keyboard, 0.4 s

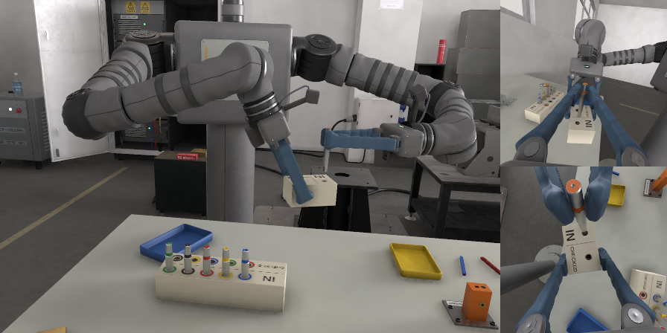R 99 254 741, 43 90 8, 19 0 -98, 59. L 155 154 740, -99 -1 -12, -12 0 99, 10. Camera 378, 1 28 96, 100 -2 0

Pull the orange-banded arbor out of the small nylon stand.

R> a13 f26 s3 x10 L> x10
